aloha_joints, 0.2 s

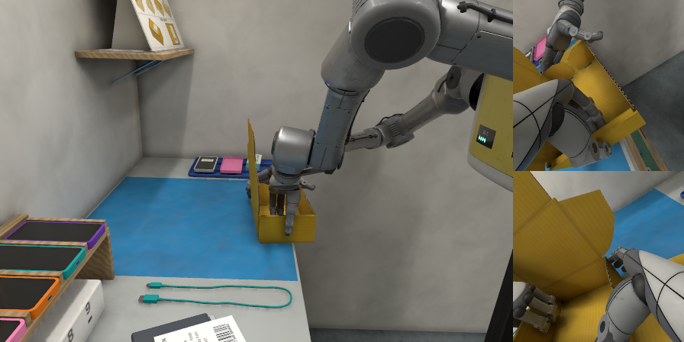R joints 5 57 -25 120 67 -28 69, 556 -229 906, 4 92 -39, 98 -12 -19, 104, tips 6 -39 114, 25 142 112, 7 143 113, -12 143 109. L joints 105 26 -122 106 85 -15 17, 547 -63 886, -1 19 -98, -9 98 19, 19, tips 15 -27 134, 23 -61 133, 6 -63 133, -11 -64 130. Torso joints 745. Base. Camera 633 731 1316, -1 -94 -34, -100 0 3
[1.831, 0.450, -2.136, 1.848, 1.482, -0.259, 0.303, 0.18, 0.015, -0.027, 0.134, 0.023, -0.061, 0.133, 0.006, -0.063, 0.133, -0.011, -0.064, 0.130, 0.088, 0.992, -0.433, 2.093, 1.162, -0.491, 1.199, 1.00, 0.006, -0.039, 0.114, 0.025, 0.142, 0.112, 0.007, 0.143, 0.113, -0.012, 0.143, 0.109, 0.745, 0.000, 0.000, 0.000]

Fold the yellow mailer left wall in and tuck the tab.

[1.821, 0.415, -2.146, 1.821, 1.527, -0.290, 0.261, 0.04, 0.018, -0.060, 0.124, 0.023, -0.050, 0.130, 0.006, -0.061, 0.133, -0.011, -0.062, 0.130, 0.094, 0.992, -0.434, 2.090, 1.165, -0.493, 1.199, 1.00, 0.006, -0.039, 0.114, 0.025, 0.141, 0.114, 0.006, 0.142, 0.113, -0.012, 0.142, 0.109, 0.744, 0.000, 0.000, 0.000]
